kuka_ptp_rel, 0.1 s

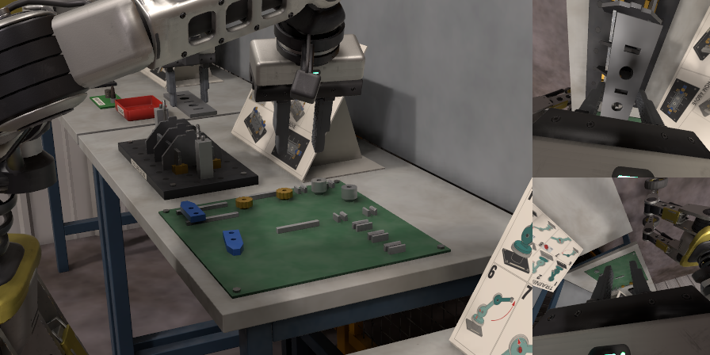R joints 137 65 -121 98 -48 90 -63, 399 -279 1129, -4 40 -92, -100 -8 1, 30. L joints 74 107 -73 98 -86 91 -82, 267 577 985, 0 1 -100, 96 29 0, 56. Torso joints 410. Base. Camera 294 -1198 1395, 7 95 -32, 100 -8 -4

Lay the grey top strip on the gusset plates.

L: PTP_REL {A1 -0.73, A2 0.04, A3 -1.60, A4 -3.73, A5 0.54, A6 -1.97, A7 -3.83}
L: GRIP(45.7)
